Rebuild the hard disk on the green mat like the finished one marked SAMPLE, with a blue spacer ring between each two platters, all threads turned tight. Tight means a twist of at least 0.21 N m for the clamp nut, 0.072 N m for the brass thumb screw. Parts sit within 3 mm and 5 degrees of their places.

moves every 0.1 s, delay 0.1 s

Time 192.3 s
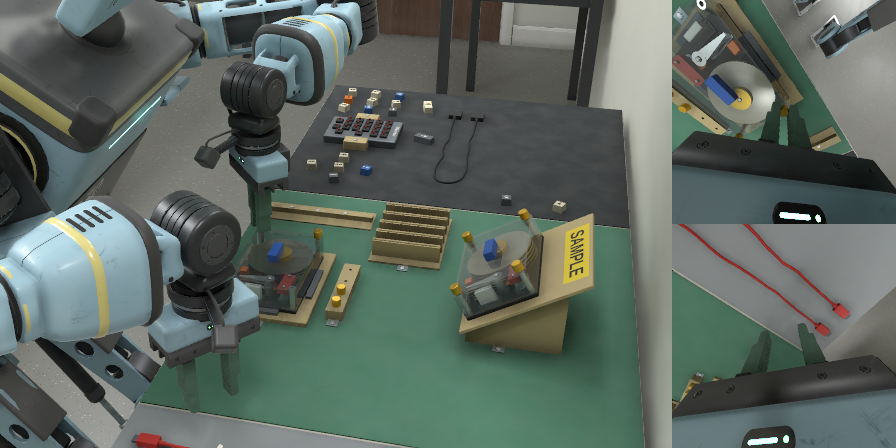C531 R470677450501600500419501441039e409619402 L475680546499600498473502596012e508620617

L500500500500556500500
L500500500500556500500e500503499
L500500500501556500500
L500500500501556500500
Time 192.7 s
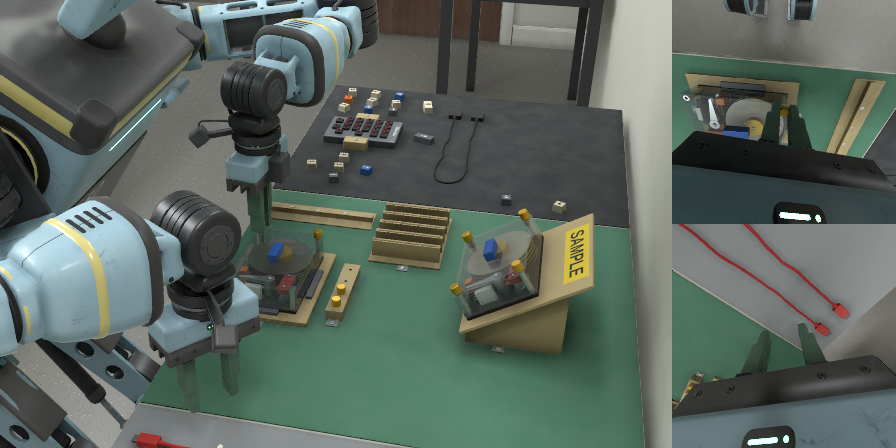C531 R470677450501600500419501441039e409619402 L475680546499600498556502583012e508622617

L500500499500556500500e500502498
L500500499500556500500
L500500499500556500500
L500500500500554500500e500502500
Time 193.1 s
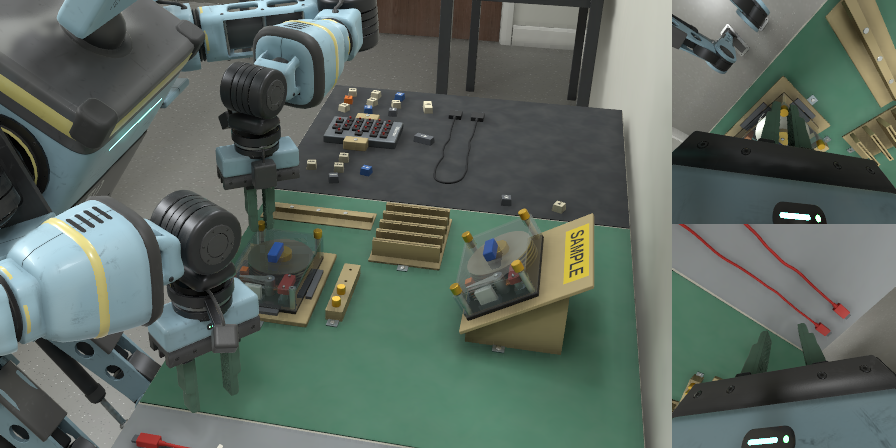C531 R470677450501600500419501441039e409619402 L475680546499600499599501513012e508624617

L500500499500537500500
hold
L500500499500503500500
hold
